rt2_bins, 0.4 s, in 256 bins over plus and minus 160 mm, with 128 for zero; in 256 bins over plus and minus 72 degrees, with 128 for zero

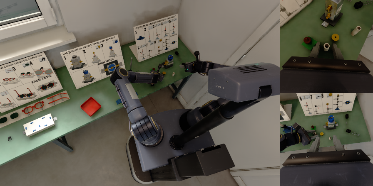R 469 -234 966, 65 14 -74, 21 -98 0, 42. L 554 -117 749, 50 -50 -70, -71 -71 0, 40. Base. Camera -127 377 1949, 40 -22 -89, -26 -96 11

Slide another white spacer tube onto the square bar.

0 128 128 128 128 128 128 159 128 128 128 128 128 128 248 128 128 128
